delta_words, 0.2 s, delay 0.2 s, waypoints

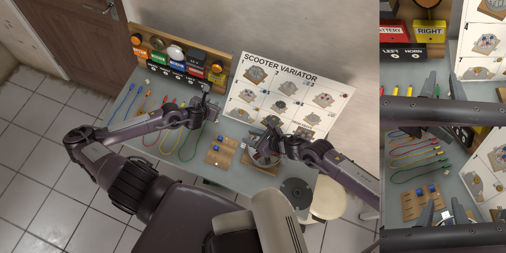R 213 975 396, -57 67 47, 63 0 78, 33. L 76 960 538, 36 67 65, 87 0 -49, 25. Base. Camera 1093, -1 91 41, 100 1 0

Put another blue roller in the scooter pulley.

R left 86 down 46 away 26 ccw 13 L left 72 down 18 away 45 tipaway 1 ccw 8 B500501500
